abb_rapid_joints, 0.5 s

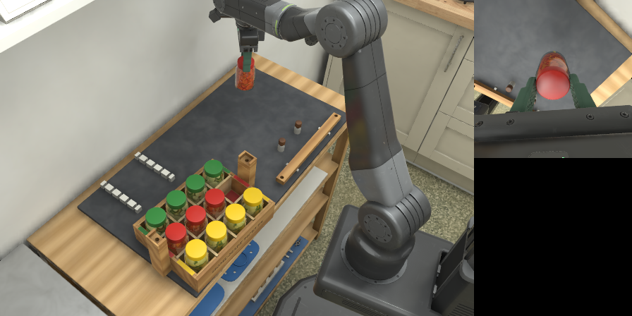R joints 25 38 62 0 80 -53, 556 -301 221, 0 -1 -100, 48 -88 1, 47. Torso joints 426. Base. Camera 158 679 1056, 25 -59 -77, -91 -42 3
MoveAbsJ [24.7,38.2,61.6,-0.2,79.8,-53.4], vmax, fine, tool0;
g_MoveTo 47.4;
Set_torso [426.1];
Set_base [0.0,0.0,0.0];

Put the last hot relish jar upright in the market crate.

MoveAbsJ [13.9,25.9,77.0,-0.1,77.0,-42.7], vmax, fine, tool0;
g_MoveTo 37.6;
Set_base [0.0,0.1,0.0];
